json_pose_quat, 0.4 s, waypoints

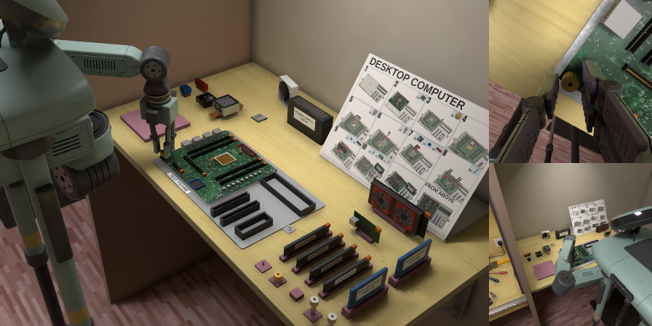R 489 148 894, -1 0 -100, 57 -82 0, 23. Base. Camera -71 -976 1761, 48 65 -60, 80 -59 0
{"arm": {"position": [0.489, 0.148, 0.894], "rotation": [0.000, -0.954, -0.298, 0.004], "gripper": 0.023}, "base": [0.000, 0.000, 0.000]}

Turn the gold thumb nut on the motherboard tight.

{"arm": {"position": [0.488, 0.148, 0.894], "rotation": [-0.002, -0.706, -0.708, 0.003]}, "base": [-0.001, 0.000, 0.000]}
